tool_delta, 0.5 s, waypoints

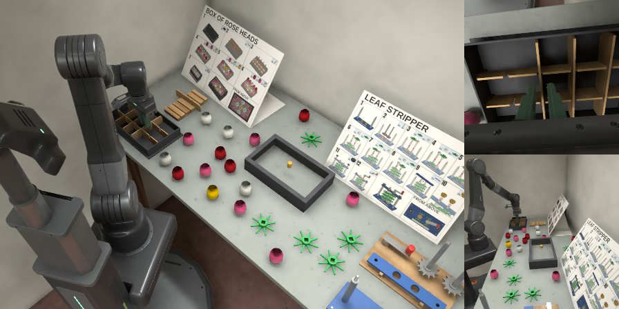R -316 1098 1069, 0 100 0, -71 0 70, 16. Base. Camera 1151, 0 77 64, 100 0 0

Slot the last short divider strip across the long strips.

R452500455500500560500 B500500500
